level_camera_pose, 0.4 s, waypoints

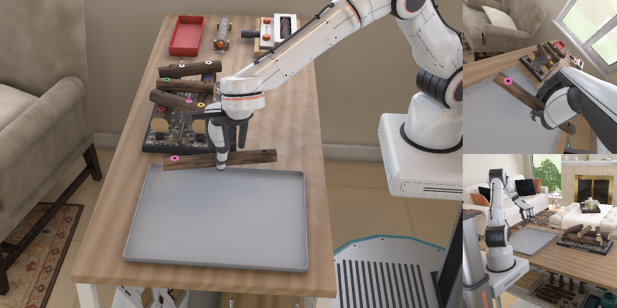R -16 884 1165, 0 100 -1, -22 1 98, 27, tips 23 42 176, 29 90 178, 6 90 178, -18 89 173, -39 87 155. Base. Camera 1072, 1 60 80, 100 -2 0
R496721541500600499478501598027t500500500i500500500m500500500r500500500l500500500 B500500500

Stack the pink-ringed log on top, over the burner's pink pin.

R489718568501600500444500583013t501536487i499478492m500490496r500495498
